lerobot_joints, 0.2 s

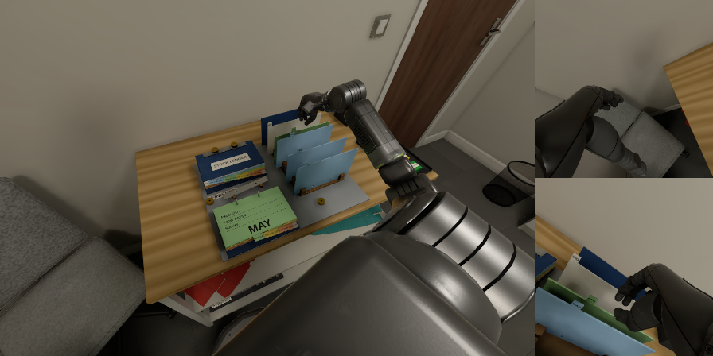R joints 9 51 17 93 44 -63 5, 487 -563 202, 23 -6 -97, 94 -24 24, 8, tips 15 35 124, 23 58 126, 6 59 126, -10 40 66, -21 39 60. L joints 86 34 -50 97 58 -106 47, 525 172 441, 0 0 -100, -100 0 0, 96, tips 15 12 123, 21 -106 124, 4 -106 125, -13 -107 122, -28 -104 102. Torso joints 375. Base. Head -38 50. Camera 53 -49 663, 50 -39 -77, -62 -79 0
{"right_j1.pos": 9.1, "right_j2.pos": 50.5, "right_j3.pos": 16.8, "right_j4.pos": 92.7, "right_j5.pos": 44.0, "right_j6.pos": -62.7, "right_j7.pos": 5.1, "right_grip.pos": 9, "right_thumb_x.pos": 14.7, "right_thumb_y.pos": 35.1, "right_thumb_z.pos": 124.3, "right_index_x.pos": 23.1, "right_index_y.pos": 58.1, "right_index_z.pos": 125.6, "right_middle_x.pos": 5.9, "right_middle_y.pos": 58.6, "right_middle_z.pos": 125.8, "right_ring_x.pos": -10.0, "right_ring_y.pos": 40.1, "right_ring_z.pos": 66.1, "right_little_x.pos": -21.5, "right_little_y.pos": 38.8, "right_little_z.pos": 59.6, "left_j1.pos": 86.3, "left_j2.pos": 33.6, "left_j3.pos": -50.1, "left_j4.pos": 97.1, "left_j5.pos": 57.6, "left_j6.pos": -105.8, "left_j7.pos": 46.9, "left_grip.pos": 100, "left_thumb_x.pos": 15.1, "left_thumb_y.pos": 12.0, "left_thumb_z.pos": 123.1, "left_index_x.pos": 21.1, "left_index_y.pos": -105.7, "left_index_z.pos": 124.2, "left_middle_x.pos": 4.0, "left_middle_y.pos": -106.2, "left_middle_z.pos": 125.3, "left_ring_x.pos": -12.5, "left_ring_y.pos": -106.9, "left_ring_z.pos": 121.5, "left_little_x.pos": -28.1, "left_little_y.pos": -104.4, "left_little_z.pos": 102.2, "t1.pos": 375.4, "forward.pos": 0.0, "left.pos": 0.0, "turn_left.pos": 0.0, "pan.pos": -38.1, "tilt.pos": 50.0}

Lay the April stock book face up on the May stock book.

{"right_j1.pos": 9.1, "right_j2.pos": 50.5, "right_j3.pos": 16.8, "right_j4.pos": 92.9, "right_j5.pos": 43.9, "right_j6.pos": -62.8, "right_j7.pos": 5.2, "right_grip.pos": 8, "right_thumb_x.pos": 14.8, "right_thumb_y.pos": 35.1, "right_thumb_z.pos": 124.3, "right_index_x.pos": 23.2, "right_index_y.pos": 57.3, "right_index_z.pos": 125.5, "right_middle_x.pos": 5.9, "right_middle_y.pos": 58.6, "right_middle_z.pos": 125.8, "right_ring_x.pos": -10.0, "right_ring_y.pos": 40.3, "right_ring_z.pos": 66.0, "right_little_x.pos": -21.2, "right_little_y.pos": 38.7, "right_little_z.pos": 59.6, "left_j1.pos": 86.3, "left_j2.pos": 33.6, "left_j3.pos": -50.1, "left_j4.pos": 97.1, "left_j5.pos": 57.6, "left_j6.pos": -105.8, "left_j7.pos": 46.9, "left_grip.pos": 100, "left_thumb_x.pos": 15.1, "left_thumb_y.pos": 12.0, "left_thumb_z.pos": 123.1, "left_index_x.pos": 21.1, "left_index_y.pos": -105.7, "left_index_z.pos": 124.2, "left_middle_x.pos": 4.0, "left_middle_y.pos": -106.2, "left_middle_z.pos": 125.3, "left_ring_x.pos": -12.5, "left_ring_y.pos": -106.9, "left_ring_z.pos": 121.5, "left_little_x.pos": -28.1, "left_little_y.pos": -104.4, "left_little_z.pos": 102.2, "t1.pos": 375.4, "forward.pos": 0.0, "left.pos": -0.2, "turn_left.pos": 0.0, "pan.pos": -38.0, "tilt.pos": 50.0}
